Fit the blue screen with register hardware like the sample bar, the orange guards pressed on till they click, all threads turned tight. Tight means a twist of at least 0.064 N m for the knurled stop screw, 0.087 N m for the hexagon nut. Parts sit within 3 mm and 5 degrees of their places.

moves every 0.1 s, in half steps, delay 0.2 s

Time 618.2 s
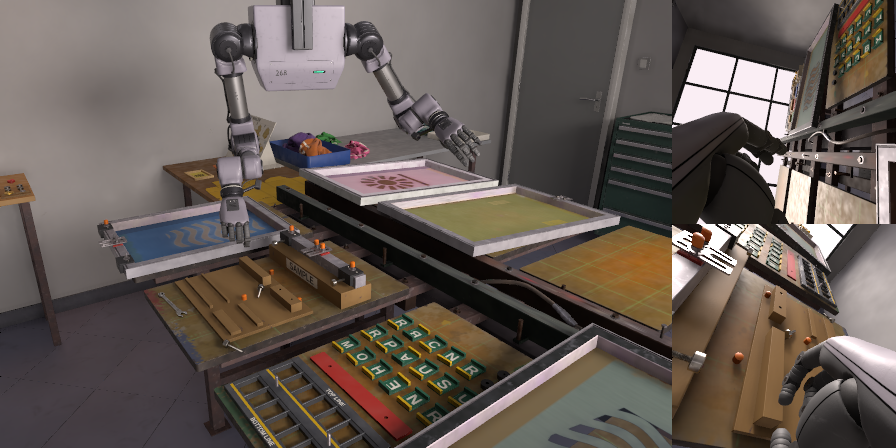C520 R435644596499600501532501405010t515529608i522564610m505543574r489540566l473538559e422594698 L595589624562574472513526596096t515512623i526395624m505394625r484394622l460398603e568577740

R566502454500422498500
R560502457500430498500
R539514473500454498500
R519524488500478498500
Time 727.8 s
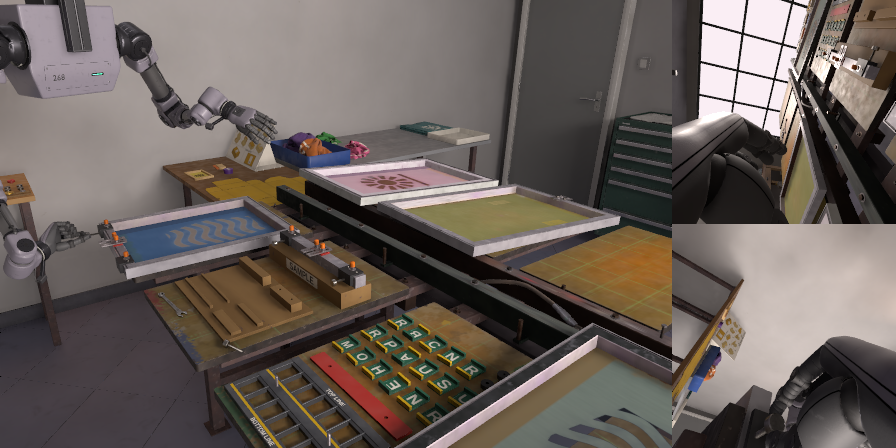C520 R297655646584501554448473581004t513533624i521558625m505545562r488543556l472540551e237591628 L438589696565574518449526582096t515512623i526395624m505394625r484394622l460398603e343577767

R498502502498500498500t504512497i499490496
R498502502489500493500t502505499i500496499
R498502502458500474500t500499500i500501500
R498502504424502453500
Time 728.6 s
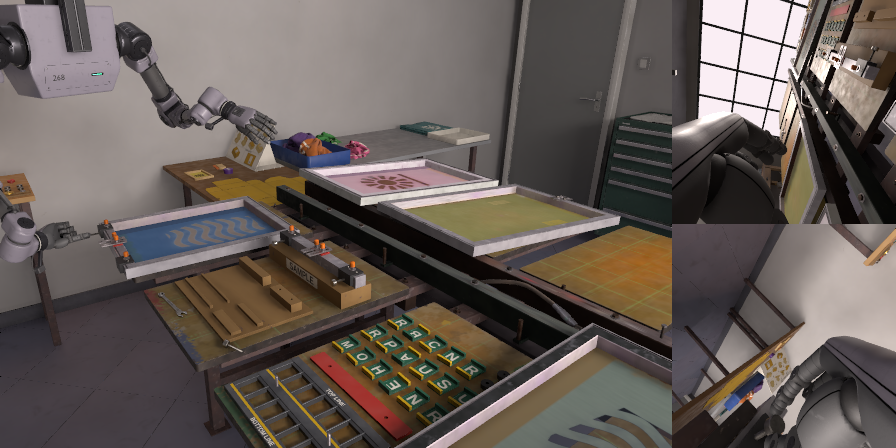C520 R297656646584500554450535579008t513530625i522559626m505545562r488543556l472540551e227586636 L438589696565574518449526582096t515512623i526395624m505394625r484394622l460398603e343577767

R500504502402502435500
R500504500401502437500t500499500m500499502r500499502l500499502
R500502500403502439500t501500500i500501500m500499506r500498506l501498505
R500502500409502443500i500501500m500498507r500497507l501497505
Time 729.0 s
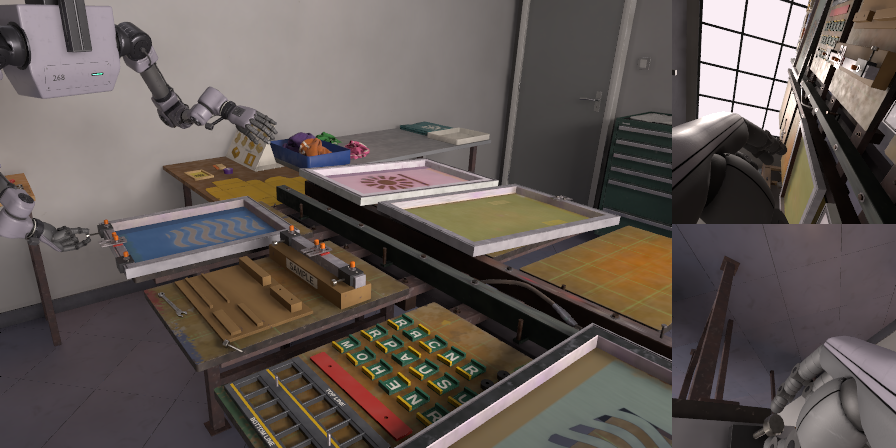C520 R297656646584499554481593531012t513527624i522563626m505545563r488543556l472540551e217576651 L438589696565574518449526582096t515512623i526395624m505394625r484394622l460398603e343577767

R500504500418502448500t502501500m500499507r500498507l500498505
R500504498432502456500i500501500m500500506l500499504
R498502498437502460500r500500503l500500503
R500502498441502463500
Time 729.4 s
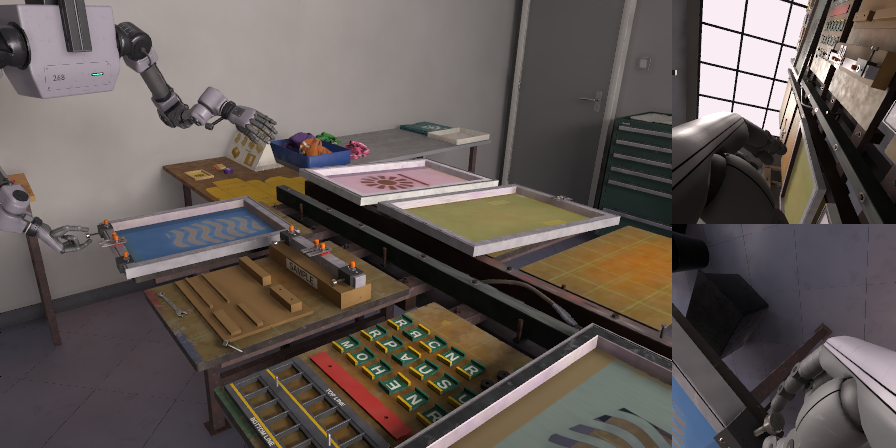C520 R297657646584499555519594472011t514528624i522564626m505543570r489540564l473537557e214568660 L438589696565574518449526582096t515512623i526395624m505394625r484394622l460398603e343577767

R500502498441502463500m500500501l500500501
R500502496441502463500m500500501
R500502496435500460500
R502500496428500453500
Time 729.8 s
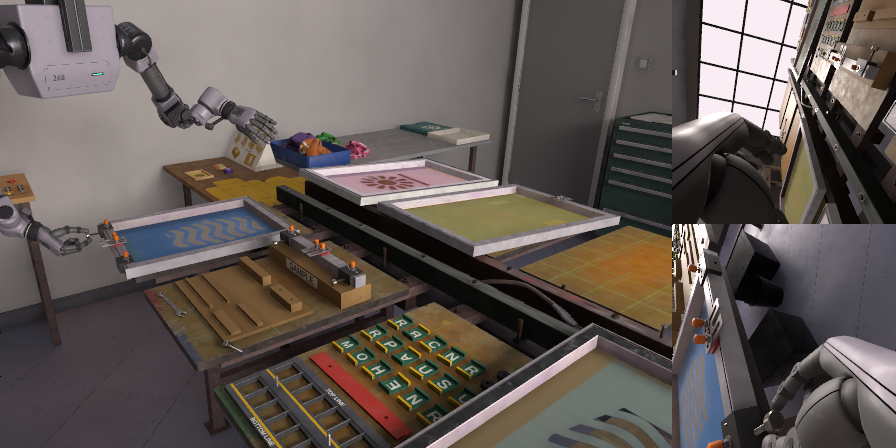C520 R297657646584499554541566437011t515528624i522565626m505543574r489540566l473537559e212570655 L438589696565574518449526582096t515512623i526395624m505394625r484394622l460398603e343577767

R503498494418500448500
R503498494415502446500
R502498496415500444500
R504498498436500456500
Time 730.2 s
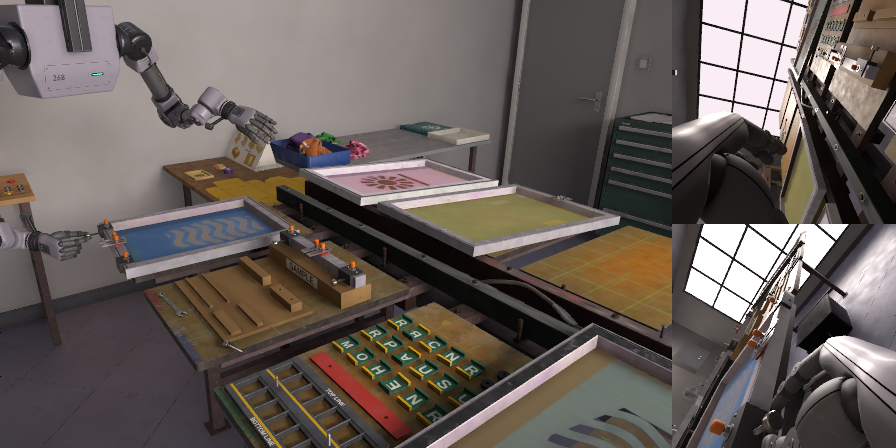C520 R297657645584501554554510416011t515528624i522565626m505544574r489540566l473537559e220579646 L438589696565574518449526582096t515512623i526395624m505394625r484394622l460398603e343577767

R504496498468500477500
R500498504491498493500
hold
hold
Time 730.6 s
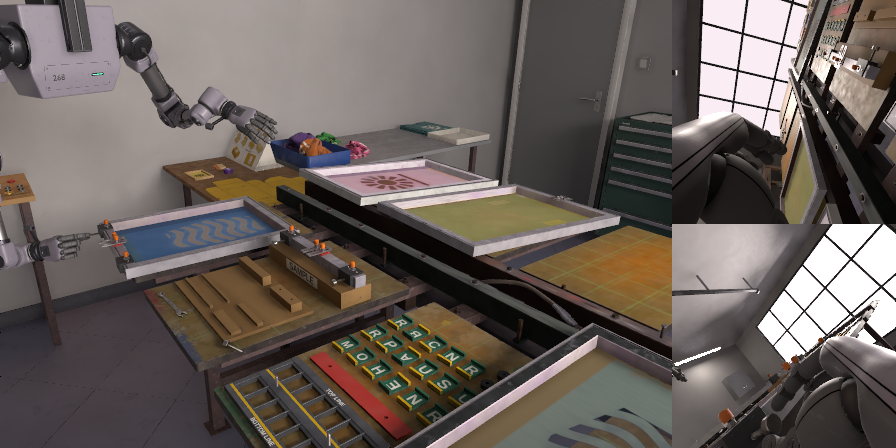C520 R298657644585500553550466420011t515528624i522565626m505544574r489540566l473537559e235590636 L438589696565574518449526582096t515512623i526395624m505394625r484394622l460398603e343577767

Rt500503500i500497500
R498500504502498500500t500504500i500495500
Rt500504500
R500500502504500502500t500504500i500495500
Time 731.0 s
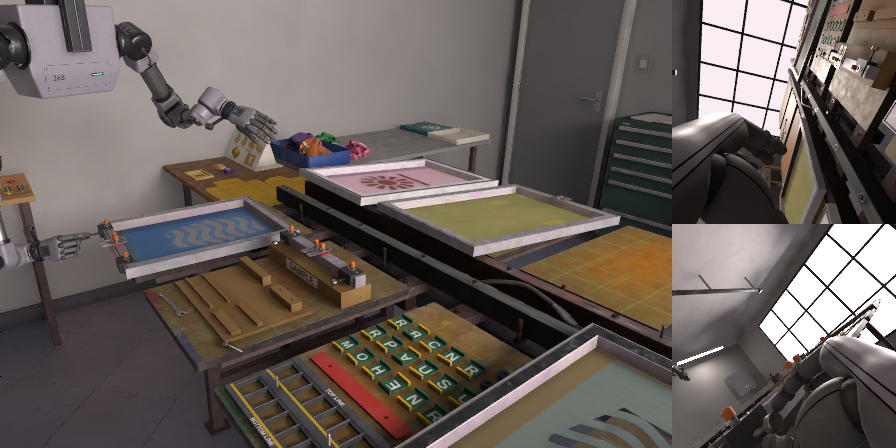C520 R297657645584500554551466421009t515529624i522563626m505544574r489540566l473537559e236590636 L438589696565574518449526582096t515512623i526395624m505394625r484394622l460398603e343577767

R500500500508500505500t500503500i500500499
R500500502515500509500t500499500i500498499
R500502502542500526500t501504499i500492498m500500499r500500499
R500502504566500544500t501510497i499487496m500500497r500500497l500500498
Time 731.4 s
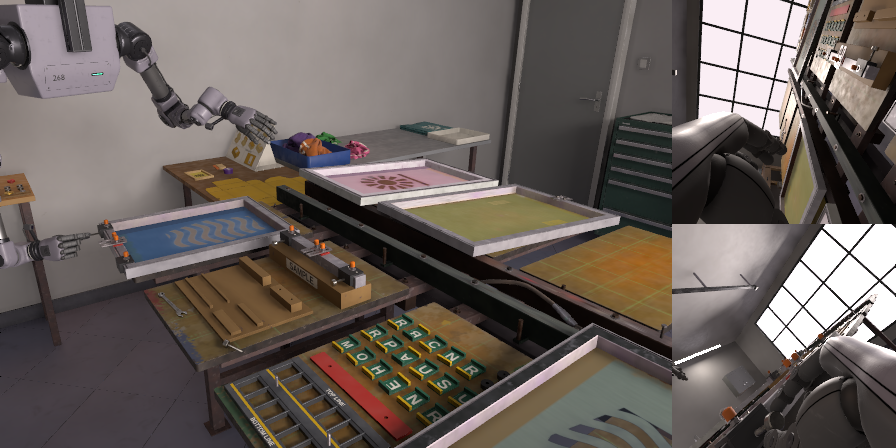C520 R297657645584500554552470420005t515533624i522562626m505544574r489540566l473537559e234589636 L438589696565574518449526582096t515512623i526395624m505394625r484394622l460398603e343577767

R496500504576500551500t502514496i499485495
R498500504572502547500m500500497r500500497l500500497
R498502504566502544500i499485494m500500497r500500497
R498500504561500540500t503513496m500500497l500500498
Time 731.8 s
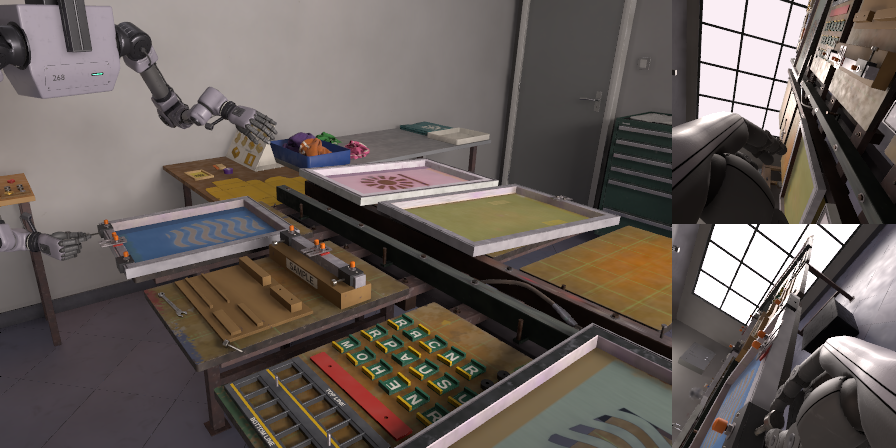C520 R297657646584499555553522419003t514534624i522560626m505544572r489540563l473537558e221580646 L438589696565574518449526582096t515512623i526395624m505394625r484394622l460398603e343577767

R498500504555500537500m500500497r500500497l500500498
R498500504553500535500m500500497r500501497l500500498
R498500504553500535500
R498500502557500537500m500500497r500501497l500501498
